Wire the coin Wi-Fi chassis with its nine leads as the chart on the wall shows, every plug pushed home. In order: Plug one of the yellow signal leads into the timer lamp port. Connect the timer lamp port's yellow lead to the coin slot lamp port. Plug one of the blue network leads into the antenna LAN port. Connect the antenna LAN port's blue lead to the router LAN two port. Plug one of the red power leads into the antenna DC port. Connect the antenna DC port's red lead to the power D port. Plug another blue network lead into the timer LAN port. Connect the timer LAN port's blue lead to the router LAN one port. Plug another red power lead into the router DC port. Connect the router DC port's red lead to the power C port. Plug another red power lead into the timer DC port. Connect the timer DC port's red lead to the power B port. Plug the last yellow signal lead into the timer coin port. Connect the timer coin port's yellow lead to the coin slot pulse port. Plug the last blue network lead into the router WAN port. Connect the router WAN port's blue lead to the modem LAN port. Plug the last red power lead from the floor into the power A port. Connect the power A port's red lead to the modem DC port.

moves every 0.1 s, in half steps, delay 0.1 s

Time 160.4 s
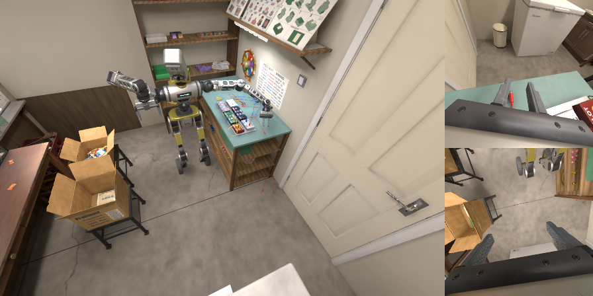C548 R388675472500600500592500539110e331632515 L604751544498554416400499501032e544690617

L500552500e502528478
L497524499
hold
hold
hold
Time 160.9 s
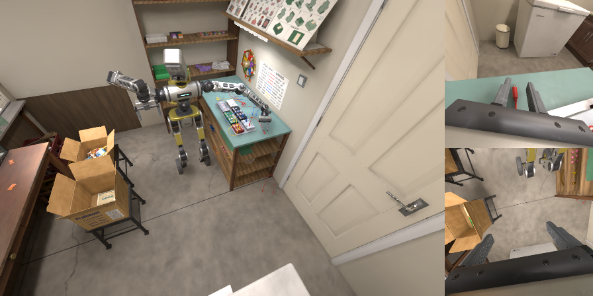C548 R388675472500600500592500539110e331632515 L604760544500553415400500499032e544697612

hold
L500514500
L501528502
L500532500
L500528500500498500500
L500520500
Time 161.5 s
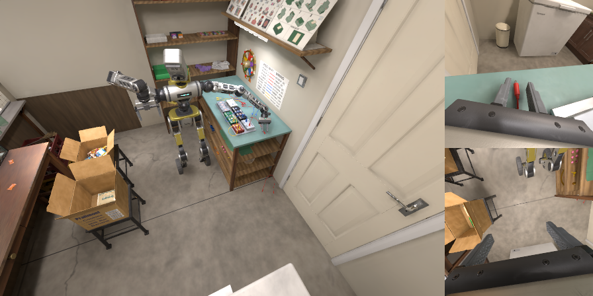C548 R388675472500600500592500539110e331632515 L604766544500553415400500499032e544700610

L500512500
L500508500
L500504500
L500502500
L500500500500500500467
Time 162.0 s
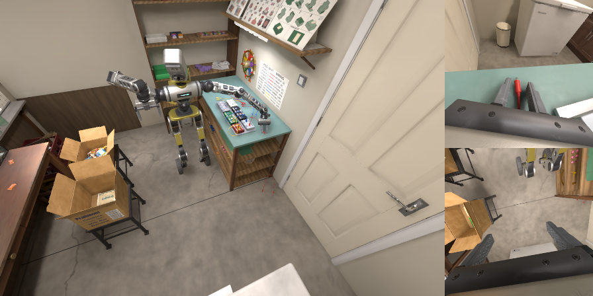C548 R388675472500600500592500539110e331632515 L604768544501553415400500498032e544703608

L500500500
hold
hold
hold
hold
L498472501502500499500
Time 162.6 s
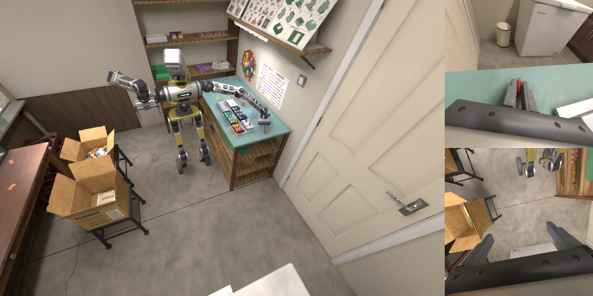C548 R388675472500600500592500539110e331632515 L604768544501553415400500498010e544703608

L494440502504498500500
L484416508509492501500
L473406512515488501500
L464402518520486501500
L456404520525484504500
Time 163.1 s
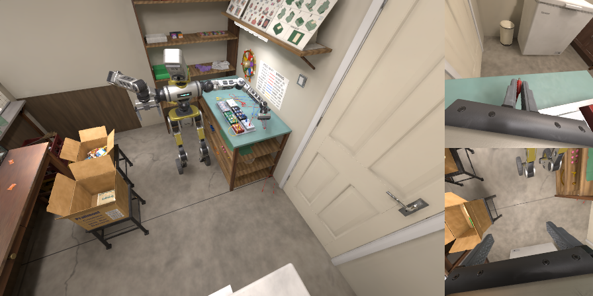C548 R388675472500600500592500539110e331632515 L601752546506559420400500493010e543685621

L444412527533478507500
L432426534538472509500
L420450536541468513500
L413472536543466518500
L413488536544466520500
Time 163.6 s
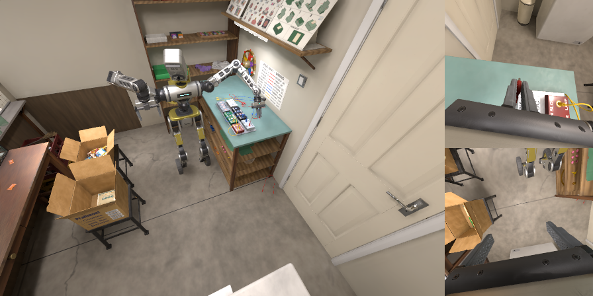C548 R388675472500600500592500539110e331632515 L585730554518582445405501469010e530649628

L412496539544466522500e448406413
L413498541542466527500e457438435
L413498543539464530500e469464458
L413500543537464531500e484482480
L413500541535464532500e497498499
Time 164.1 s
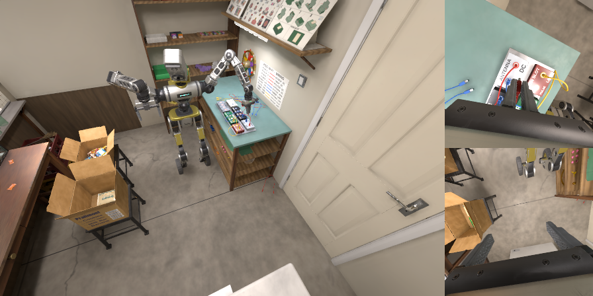C548 R388676472500600500592500539110e331632515 L560728565509599488420500440010e517625608

L413498541535464536500e509510514
L411498542532464539500e521522527
L412498539530464540500e529532538
L413498536526464542500e532542546
L421498534521468539500e528544547
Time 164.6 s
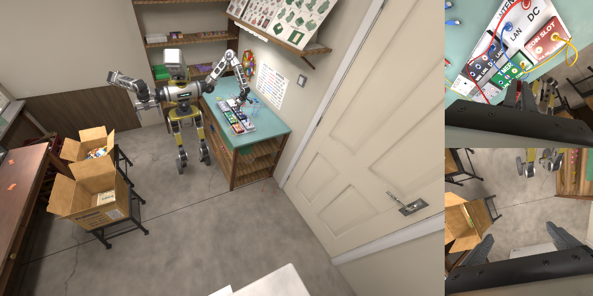C548 R388675472500600500592500539110e331632515 L536728576475595517444501417010e520628612

L431498528517474534500e522540543
L459498515510484520500e513526525
hold
hold
hold
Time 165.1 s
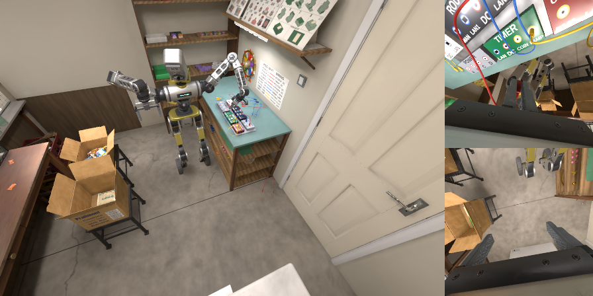C548 R388675472500600500592500539110e331632515 L522727582450584521461501408010e524636621

L500500500
B500500501
B500500509
B500500523
L501500502 B500500539
R503500501 B500500553
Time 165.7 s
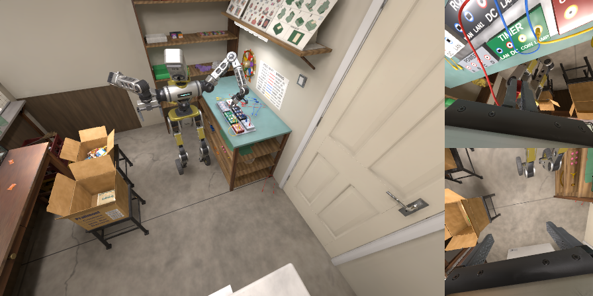C548 R393676471500600500590500544110e333632512 L522727587450584519466501406010e523636624

L501500502 B500500562
R502500499 B500500566
R502500499 B500500566
B500500561
L500500500501500502500 B500500552
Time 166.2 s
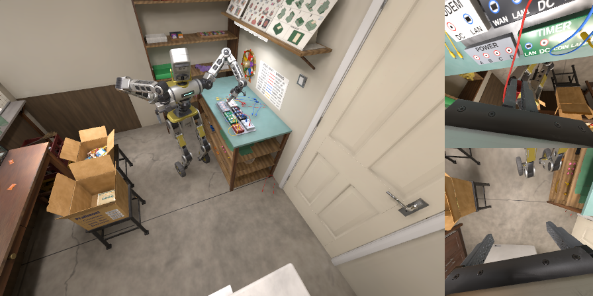C548 R422676469500600500577500564110e353632495 L518727613447584506489500401010e511636648

B500500539
R497500499 B500500524
L499500498
R497500499
hold
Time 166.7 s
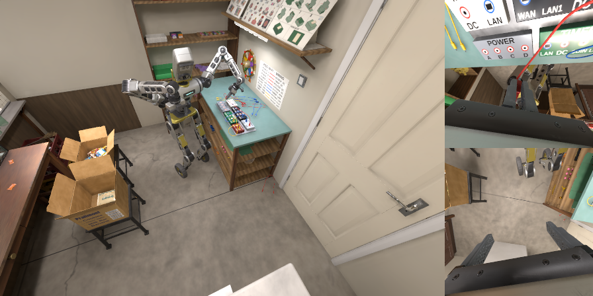C548 R434675470500600500570500572110e365632487 L515727623446584500500500400010e502636659

hold
hold
L500532500
L499566498499500498500
L501588497
L501594497
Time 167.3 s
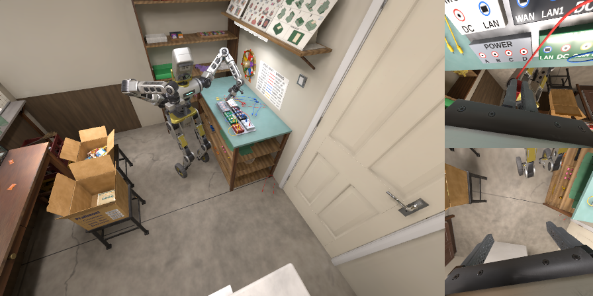C548 R433675470500600500570500571110e364632487 L515735623446584501499500400010e507639659

L500582500
L500562500
L500536500
hold
L502502499
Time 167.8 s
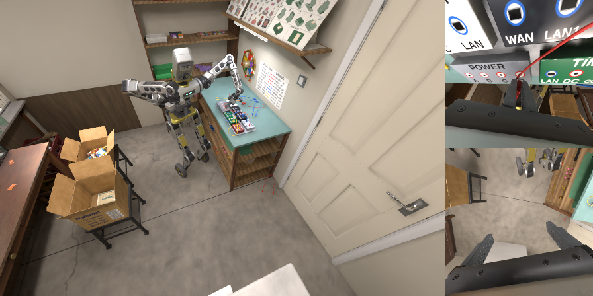C548 R433675470500600500570500571110e364632487 L515754622446584500500500400010e517653659

hold
hold
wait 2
L500502500
L498504501499500503500
L498506501
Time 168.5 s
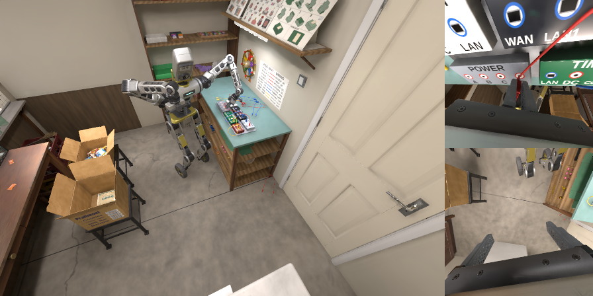C548 R433675470500600500570500571110e364632487 L515754622446584500500500400010e517653659

L500506500500500500500
L500508500
L500512500
L500514500
L500516500
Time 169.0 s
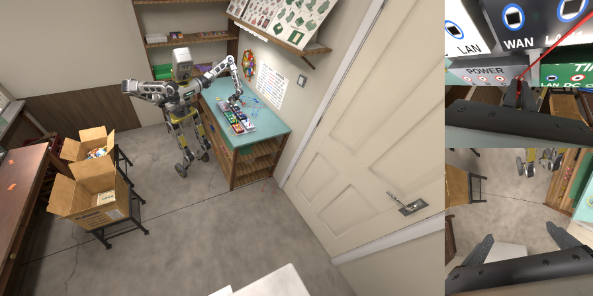C548 R433675470500600500570500571110e364632487 L515756622445584500499500400010e518655660

L500520500
L500522500
hold
hold
L500508500
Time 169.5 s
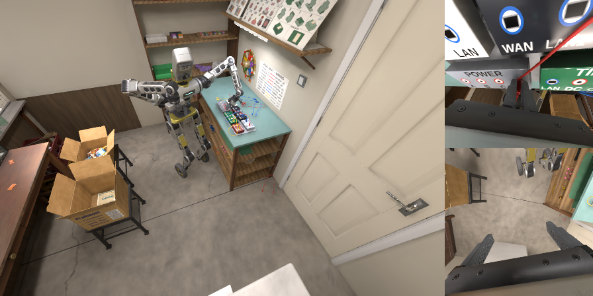C548 R433676470500600500570500571110e364632487 L515758622445583500499500400010e519657660

L500502500
hold
hold
hold
L500502500500500500515
hold
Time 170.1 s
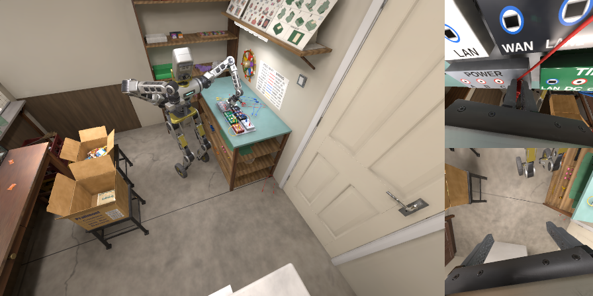C548 R433675470500600500570500571110e364632487 L515758622445584500499500400010e518657660

hold
hold
L502484499500500489500
L504454500499500475500
L509428501500502460500
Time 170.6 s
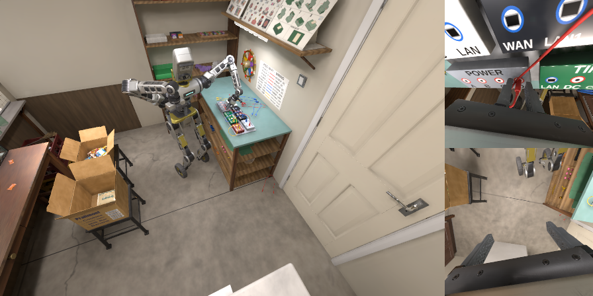C548 R434675470500600500570500571110e364632487 L515756622450587500499500400025e517654659

L513414500500504449500
L521416499498514448506e386418510
L530432500495528451500e395472545
L542454499492538456500e423516563
L558474496492546460500e457546567
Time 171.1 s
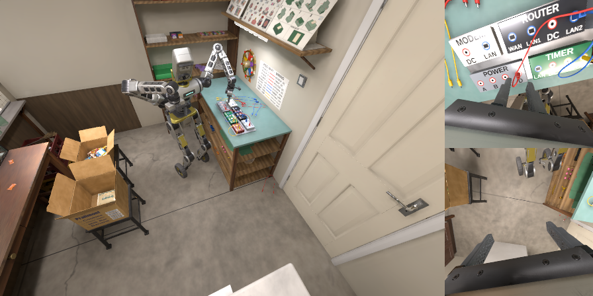C548 R433675470500600500570500571110e364632487 L521735622495600500484499401031e492631661

L570488493489550466500e479556559
L578494492486552469500e489546540
L585494492484550470500e497542531
L586494491481550471500e501548532
L590496490477552472500e509556531
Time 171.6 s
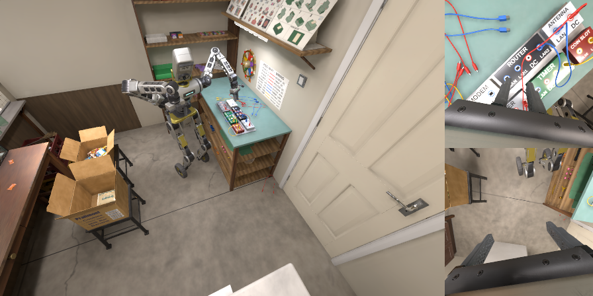C548 R433675470500600500570500571110e364632487 L542732620523596482440500420031e485644675

L590500490473552474500e519568529
L591502492472550476500
L589504493472550481500
L584508490470552483500
L579516490467554485500
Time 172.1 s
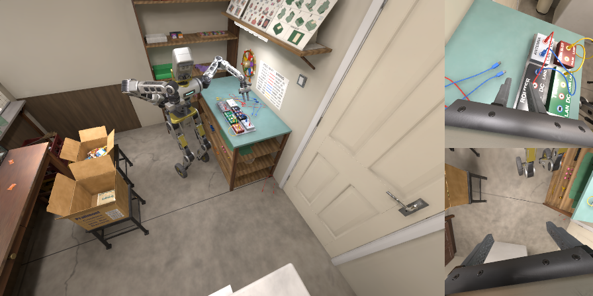C548 R433675470500600500570500571110e364632487 L567732618524580445409499458031e492665683

L567528490468550488500
L553542493469546492500
L539556496471542496500
L527572498475534496500
L519584499482524496500
